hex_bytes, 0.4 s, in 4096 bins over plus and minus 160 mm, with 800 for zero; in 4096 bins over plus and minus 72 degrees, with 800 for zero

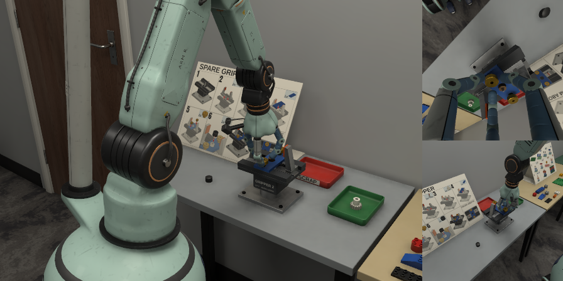R 121 632 1169, 11 99 13, 29 -16 94, 32, tips 0 -24 147, 21 12 147, -21 12 146. Base. Camera 1562, -1 44 90, 100 3 0

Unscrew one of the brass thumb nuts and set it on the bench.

8008008007F07F6DA5C54800800800800800800800800800800800800
